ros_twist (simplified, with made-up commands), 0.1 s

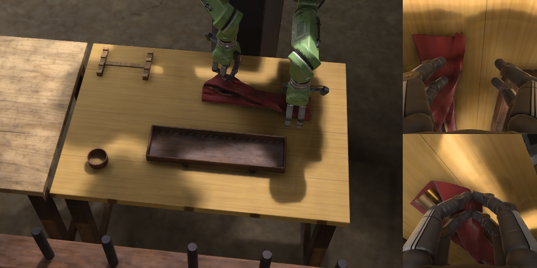R 351 -42 41, 1 0 -100, -81 59 0, 0, tips 19 -4 147, 18 11 148, -18 9 148, -18 -5 148. L 495 190 50, 0 0 -100, 100 -1 0, 78, tips 18 48 147, 18 -46 147, -18 -47 146, -18 47 147. Base. Camera 1654 54 1589, -56 -8 -83, -13 99 -1

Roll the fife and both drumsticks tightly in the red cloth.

right_twist: {linear: {x: -0.004, y: 0.004, z: 0.017}, angular: {x: 0.00, y: 0.00, z: 0.00}}
right_gripper: {position: 0.000}
right_thumb: {thumb_x: 0.000, thumb_y: 0.000, thumb_z: 0.000}
right_index: {index_x: 0.000, index_y: 0.000, index_z: 0.000}
right_middle: {middle_x: 0.000, middle_y: 0.000, middle_z: 0.000}
right_ring: {ring_x: 0.000, ring_y: 0.000, ring_z: 0.000}
left_twist: {linear: {x: 0.000, y: 0.000, z: 0.000}, angular: {x: 0.00, y: 0.00, z: 0.00}}
left_gripper: {position: 0.078}
left_thumb: {thumb_x: 0.000, thumb_y: 0.000, thumb_z: 0.000}
left_index: {index_x: 0.000, index_y: 0.000, index_z: 0.000}
left_middle: {middle_x: 0.000, middle_y: 0.000, middle_z: 0.000}
left_ring: {ring_x: 0.000, ring_y: 0.000, ring_z: 0.000}
cmd_vel: {linear: {x: 0.000, y: 0.000}, angular: {z: 0.00}}
